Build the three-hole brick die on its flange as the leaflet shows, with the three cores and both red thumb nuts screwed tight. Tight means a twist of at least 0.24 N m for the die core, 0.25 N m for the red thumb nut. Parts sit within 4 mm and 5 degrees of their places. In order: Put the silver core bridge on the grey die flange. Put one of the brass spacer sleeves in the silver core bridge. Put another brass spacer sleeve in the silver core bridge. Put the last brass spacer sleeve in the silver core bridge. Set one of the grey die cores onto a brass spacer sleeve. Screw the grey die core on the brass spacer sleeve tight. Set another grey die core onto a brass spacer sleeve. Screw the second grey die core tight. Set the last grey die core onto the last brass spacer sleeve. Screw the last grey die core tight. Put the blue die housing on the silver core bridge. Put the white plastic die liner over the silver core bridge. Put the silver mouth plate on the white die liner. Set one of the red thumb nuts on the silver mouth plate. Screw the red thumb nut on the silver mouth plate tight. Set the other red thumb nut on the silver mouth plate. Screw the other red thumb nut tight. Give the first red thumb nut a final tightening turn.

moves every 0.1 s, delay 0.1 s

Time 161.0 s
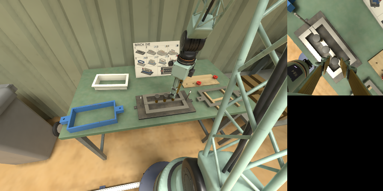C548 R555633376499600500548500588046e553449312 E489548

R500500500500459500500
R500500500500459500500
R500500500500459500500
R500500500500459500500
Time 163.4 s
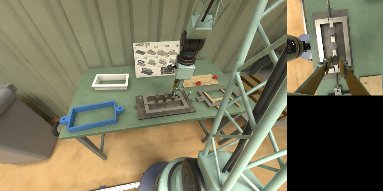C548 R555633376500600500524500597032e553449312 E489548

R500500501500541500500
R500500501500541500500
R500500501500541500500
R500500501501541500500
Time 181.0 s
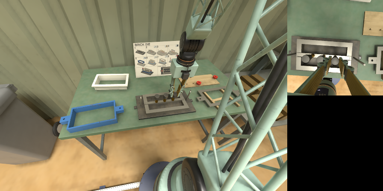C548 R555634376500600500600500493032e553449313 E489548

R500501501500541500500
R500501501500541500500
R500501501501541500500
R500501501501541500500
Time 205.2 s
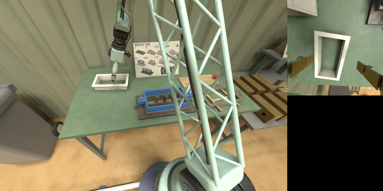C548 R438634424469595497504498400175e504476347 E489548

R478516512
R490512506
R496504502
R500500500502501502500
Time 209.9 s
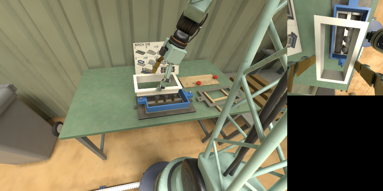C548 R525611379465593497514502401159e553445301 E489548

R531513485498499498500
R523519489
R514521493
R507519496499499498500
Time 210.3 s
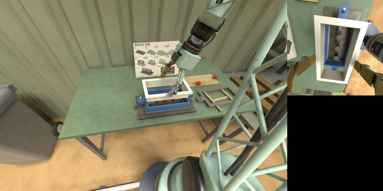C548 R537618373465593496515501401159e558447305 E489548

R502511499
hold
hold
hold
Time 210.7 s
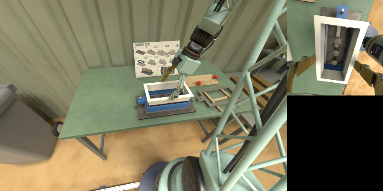C548 R538622373466594494515500401159e558448307 E489548

R500500500
R500501500
R500503500501501499500
R501504500
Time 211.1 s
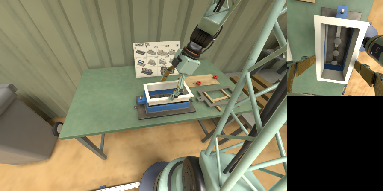C548 R538622373466594495515500401159e558448308 E489548

R500504500
R500504500
R500504500
R501504500
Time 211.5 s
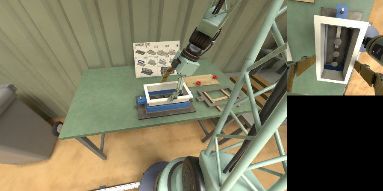C548 R538625373467594496515501401159e558448310 E489548

R500504500
hold
hold
R501498500
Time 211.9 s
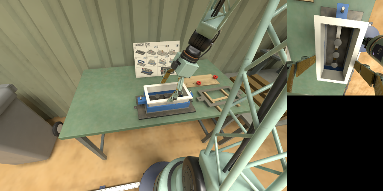C548 R538627373467594496515501401159e558449311 E489548

hold
R500500500
R500507500
R500514500
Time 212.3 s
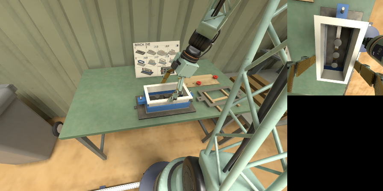C548 R538627373467594496515501401159e558449312 E489548

R500517500
R501516500
R501514500
R500511500
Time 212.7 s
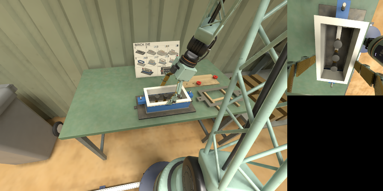C548 R538635373466594496515501401159e559453319 E489548

R500505500
R500501500
hold
hold
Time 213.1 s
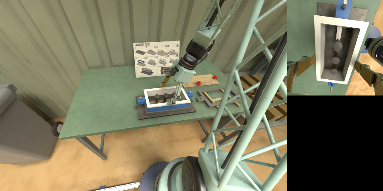C548 R538637373467594496515500401159e559453321 E489548

R500499500
hold
hold
hold
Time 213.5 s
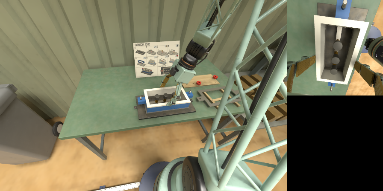C548 R538636373467594496515501401159e559453320 E489548

R500501500500500500516
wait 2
R500499500
R503488500501500499500
R510478501501500497500
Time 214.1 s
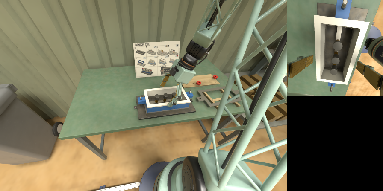C548 R538636373467594496515501401175e559452318 E489548

R527482503501499494500
R544494508501499491500
R554502509501499490500
R555504509502499490500
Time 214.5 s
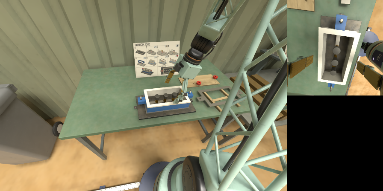C548 R551630375475597498516502401175e562450313 E489548

R555505509502499489500
R555505509501500488500
R555505509501500488500
R556506508501499487500
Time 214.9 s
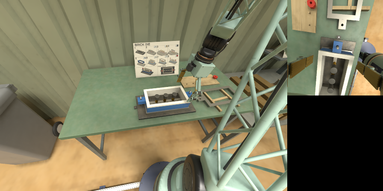C548 R575632379487599500517502401175e569451315 E489548

R556505508502499487500
R555504509502499487500
R555504508501500487500
R555505509501500487500
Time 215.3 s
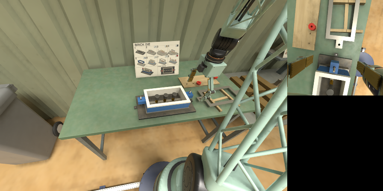C548 R598634383500600502519502402175e575453317 E489548

R556504509502499488500
R556504509502499488500
R555504508502500487500
R554505509502500487500
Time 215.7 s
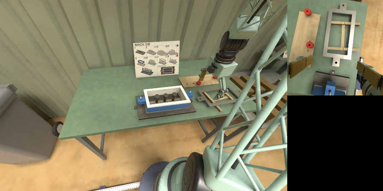C548 R621636387513599505520502402175e582456321 E489548

R552507507501499488500
R548510507501499489500
R540516507501500490500
R531521505501500492500
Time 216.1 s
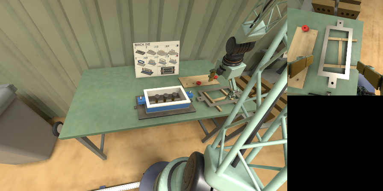C548 R642639390525597506521501402175e590461326 E489548

R520525503501500494500
R509523501
R503513501
R501505501
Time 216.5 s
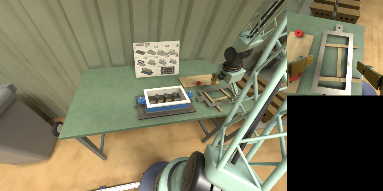C548 R649649391530595507521501402175e595467333 E489548

hold
hold
R505510500500500499500
R509519500500500498500
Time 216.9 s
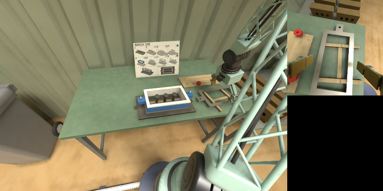C548 R649650391531595507521501402175e596467334 E489548

R509521501
R505515501
R503508501
R502505501
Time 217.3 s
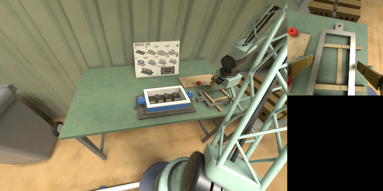C548 R652658391532594507521500402175e599472339 E489548

R501501500
hold
hold
R500499500500500500478
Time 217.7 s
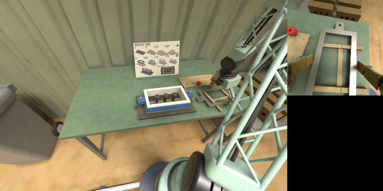C548 R653658391533594507521500402175e600472340 E489548

hold
hold
hold
hold
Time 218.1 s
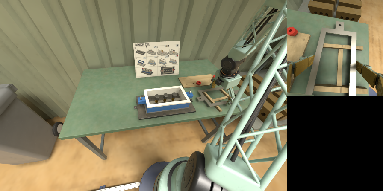C548 R653658391532594507521500402165e600472340 E489548

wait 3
R500488500
R500475500
R499462500
R497454500
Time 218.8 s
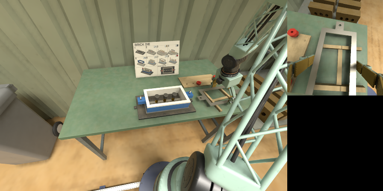C548 R653652391532594507521500402165e597468334 E489548

R489450498500501500500
R479452497
R467463496500501499500
R457473494
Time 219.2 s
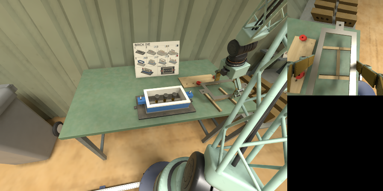C548 R646634390532594507520500402165e585457321 E489548

R450484493
R447492491500500501500
R445497491
R444498491499500502500
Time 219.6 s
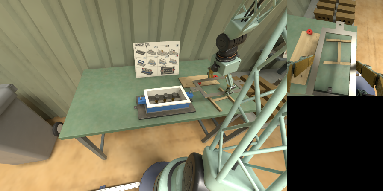C548 R625628387534594507518501402165e572452316 E489548

R445498491499500502500
R446498491
R445498490499500502500
R444498491
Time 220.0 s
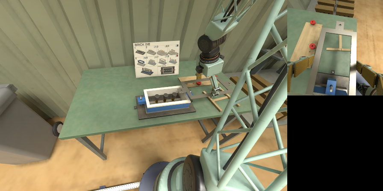C548 R602628383535594506517500402165e560450313 E489548

R445499491499500503500
R445498491499500503500
R445498491
R445498491499500502500
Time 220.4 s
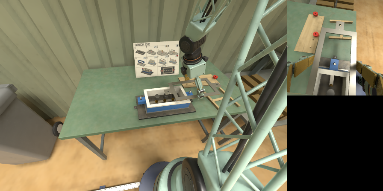C548 R579628379535594506516500401165e549449311 E489548

R445498491500500503500
R445499491
R446498491499500503500
R448499492
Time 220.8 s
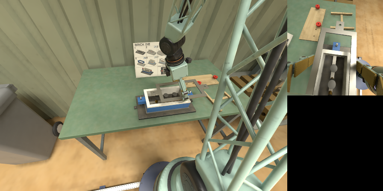C548 R556628376535594506515501401165e538449309 E489548

R458502493
R470505496
R485504498
hold
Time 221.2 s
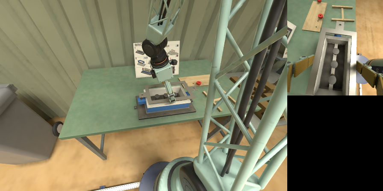C548 R540630373534594505515500401165e531450310 E489548

hold
hold
R499497500
R499499500501500499500
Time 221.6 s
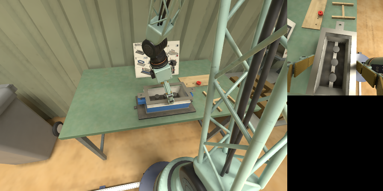C548 R540630373532595505515500401165e532450310 E489548

R498501500501499500500
R499503500501499501500
R499502500
R500502500
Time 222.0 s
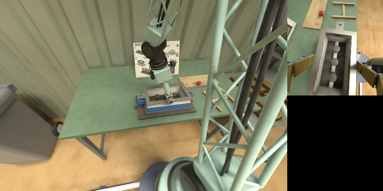C548 R540632373532595506516501401165e531450311 E489548

R500502500
R500503500
R499502499
R499502499
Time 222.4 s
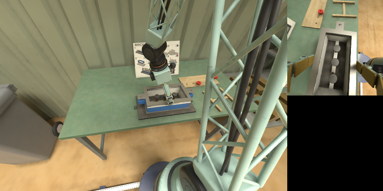C548 R540634373532595506516501401165e531451313 E489548

R499502499
R500502500
R500502500
R500502500
